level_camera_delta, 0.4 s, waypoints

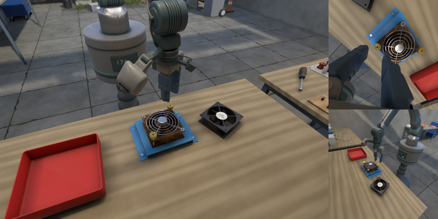R 9 367 455, 0 100 0, -57 0 -82, 38. Camera 503, 0 68 73, 100 -1 0

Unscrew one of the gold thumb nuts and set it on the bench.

R509557505500498500500
